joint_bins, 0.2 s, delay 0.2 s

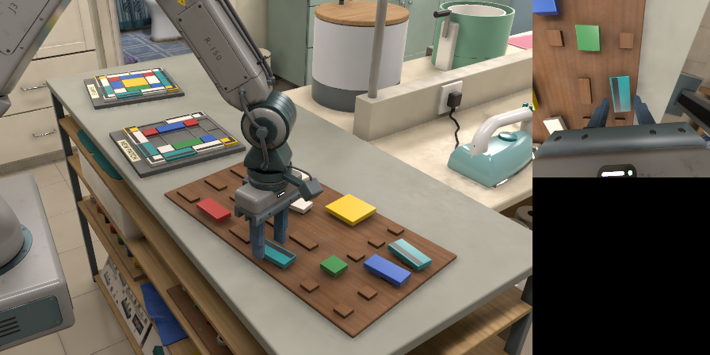R joints -3 36 -25 117 28 33 28, 487 -134 34, 0 1 -100, -94 -34 -1, 43. Torso joints 533. Base. Camera 158 -732 561, 41 76 -51, 88 -48 0

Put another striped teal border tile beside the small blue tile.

128 128 128 128 128 128 128 0 128 128 128 128
